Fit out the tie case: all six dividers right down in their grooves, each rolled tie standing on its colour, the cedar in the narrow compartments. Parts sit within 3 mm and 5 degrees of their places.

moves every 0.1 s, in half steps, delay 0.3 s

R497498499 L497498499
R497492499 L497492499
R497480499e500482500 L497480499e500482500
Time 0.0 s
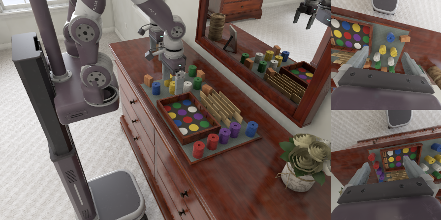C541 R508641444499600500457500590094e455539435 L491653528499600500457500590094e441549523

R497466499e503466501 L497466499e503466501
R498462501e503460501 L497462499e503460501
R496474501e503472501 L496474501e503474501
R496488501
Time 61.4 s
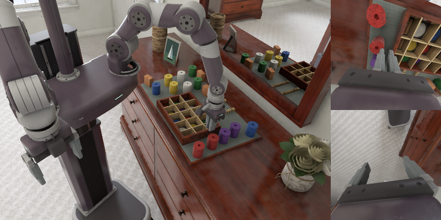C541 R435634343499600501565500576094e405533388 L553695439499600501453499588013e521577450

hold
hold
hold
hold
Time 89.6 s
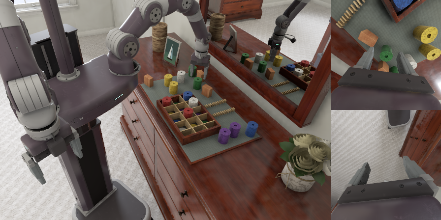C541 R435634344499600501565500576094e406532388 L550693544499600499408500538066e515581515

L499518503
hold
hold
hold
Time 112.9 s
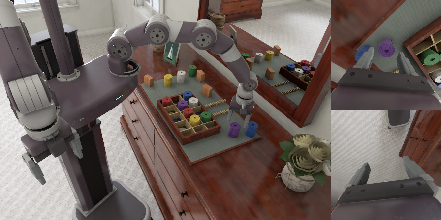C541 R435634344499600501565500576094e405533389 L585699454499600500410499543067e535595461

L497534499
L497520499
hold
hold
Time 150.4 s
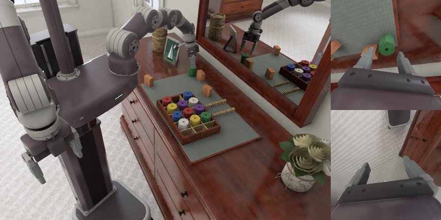C541 R435634344499600501565500576094e405533388 L548699584521598499501501600066e502609535

hold
L499496496
hold
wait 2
L499514498
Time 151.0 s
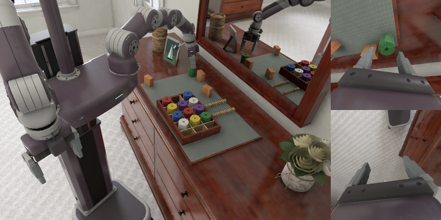C541 R435634344499600501565500576094e405533388 L548699584521598499501501600066e502608535

L502530499
L502538499
L501534497
L499520498
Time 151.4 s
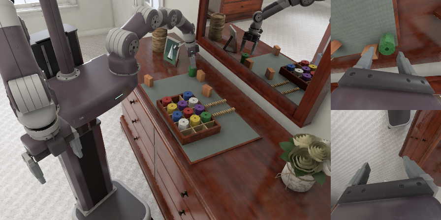C541 R435634344499600501565500576094e405533388 L548700584521598499501501600066e502609535

hold
hold
L498496497501500502478
hold
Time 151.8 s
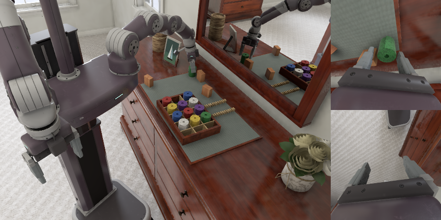C541 R435634344499600501565500576094e405533388 L548707584521598499501501600066e502616535

hold
hold
hold
hold
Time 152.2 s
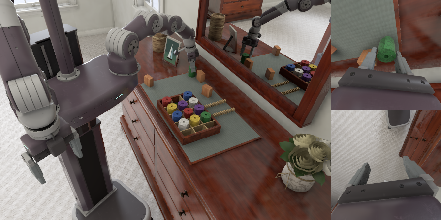C541 R434634344499600501565500576094e405533388 L548707584521598499501501600052e502616535

L499482498500500500490
L499458498
L499420498
L496396491
L483408454500506500500
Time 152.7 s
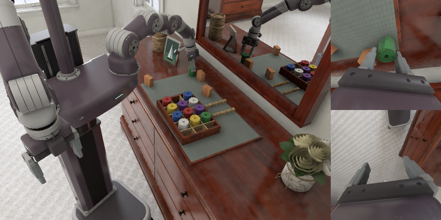C541 R435634344499600501565500576094e405533388 L548705584521598499501501600052e502615535

L469438412500512500500
L458468383498514501500
L455486371497516502500
L452496368497516502500
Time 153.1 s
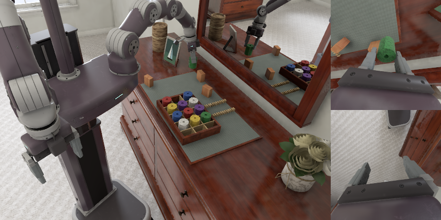C541 R435634344499600501565500576094e405533388 L546688578521598499504500600052e501596533

L452500368498516501500
L451500369501516504500
L449500370504516509500
L449498370509516513500
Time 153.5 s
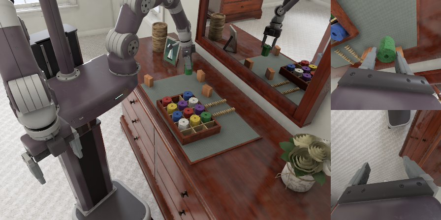C541 R435634344499600501565500576094e405533388 L537685553521598497514500599052e497578521

L452500370509516513500
L456500377499516503500
L462502388490516492500
L473508419485512489500
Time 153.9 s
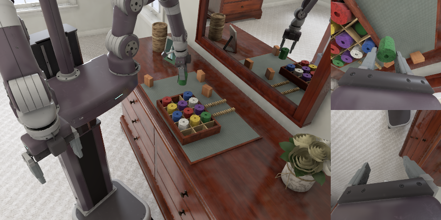C541 R435634344499600501565500576094e405533388 L527685526514599501525496597052e495568507

L483514451489508491500
L492510478
L498504494
hold
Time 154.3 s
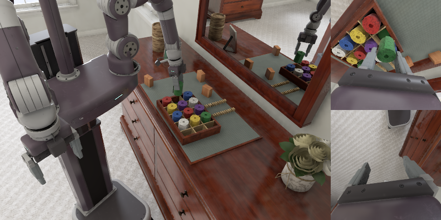C541 R434634344499600501565500576094e405533388 L520687507518598494534499594052e488566494

hold
hold
hold
hold
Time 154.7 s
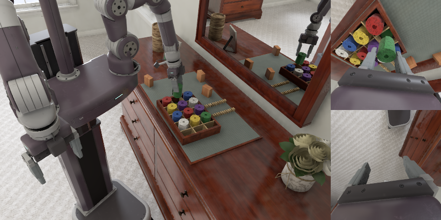C541 R435634344499600501565500576094e405533388 L519688505519598493535500594052e486568492

hold
hold
L498500501
hold
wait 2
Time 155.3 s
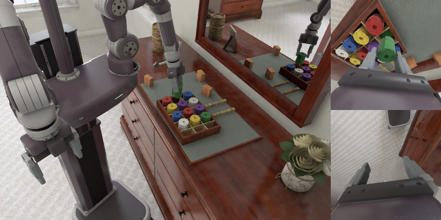C541 R434634344499600501565500576094e405533388 L519688505519598493535500594052e486568492

L499512498e508510509
L499530498e517520515
Re498500501 L500548500e519540516
Re500498500 L501556502e515550514
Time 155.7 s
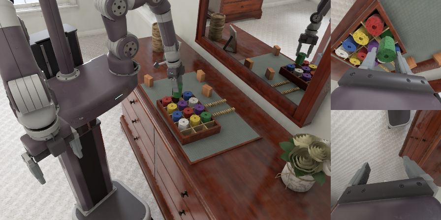C541 R434634344499600501565500576094e405533388 L519688505519598493535500594052e486568492

Re502496499 L500556500499500498500e512552511
Re501498497 L499548498e508546509
L499532498
L497518499
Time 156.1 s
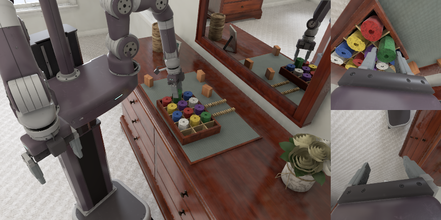C541 R435634344499600501565500576094e405533388 L519699505518598492535501594052e490576495

hold
L497502499500500500510
L500502500501500502503
hold
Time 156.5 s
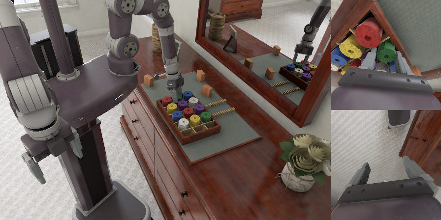C541 R435634344499600501565500576094e405533388 L519705505519598492535501594052e491583497

L500498500
hold
hold
hold
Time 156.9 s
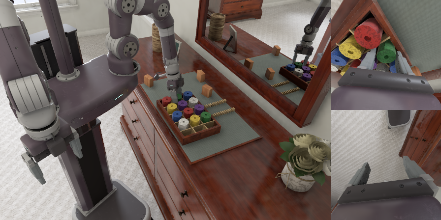C541 R435634344499600501565500576094e405533388 L519706505518598492535501594055e492583497

hold
hold
Re500502500 L500456500e501458502
Re500504500 L506420505500502500500e506422505
L535430529502512503500
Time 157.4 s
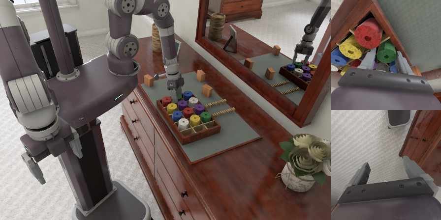C541 R434634344499600501565500576094e405533388 L519705505519598492535501594055e492583497

L569466557506524508500
Re500502500 L593490579506534513500e598494561
Re500504500 L603498587507536514497e585516549
L604500591510538515500
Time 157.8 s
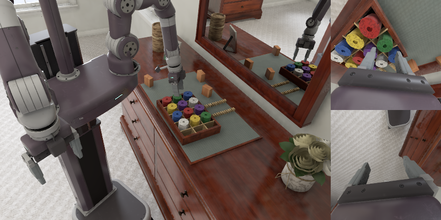C541 R434634344499600501565500576094e405533388 L522694508518598493538500592055e494572499

L600498589512536511500
L584504576511532509496
L566514557510526508492
L541526535507516503500
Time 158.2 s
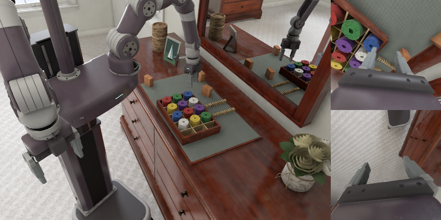C541 R435634344499600501565500576094e405533389 L543693525506600494560501580052e512574509

L520530515
L505520504
L500506500
hold
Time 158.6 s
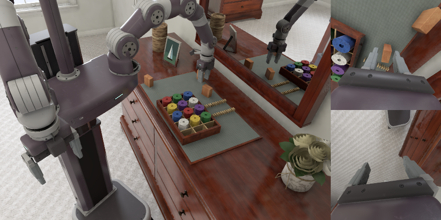C541 R435634344499600501565500576094e405533389 L557697537499600499574501567044e520587513

L497496499500500500500
hold
hold
L499516498500502500500
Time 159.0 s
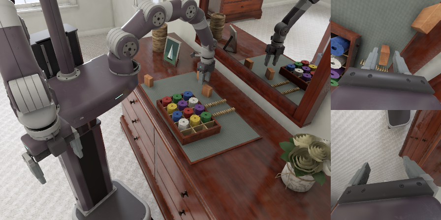C541 R435634344499600501565500576094e405533389 L558700538500600499574500567044e520589513

L499530498
L499536498500502500500
L499532498
L499520498
